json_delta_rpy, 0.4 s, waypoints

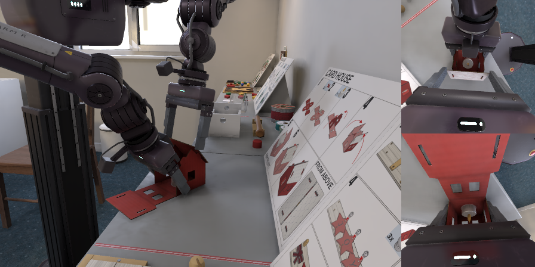R 446 -52 16, 10 50 -86, -98 20 0, 82. L 453 -16 111, -4 -22 -98, -98 20 0, 102. Base. Camera 838 -504 310, -54 79 -29, 82 57 1

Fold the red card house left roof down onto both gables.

{"right": {"position": {"x": 0.0, "y": 0.2, "z": 0.2}, "rotation": {"roll": 0.0, "pitch": 0.0, "yaw": -0.1}}, "left": {"position": {"x": -1.8, "y": -5.4, "z": -6.3}, "rotation": {"roll": -1.6, "pitch": 0.2, "yaw": 0.0}, "grip": 0.91}}
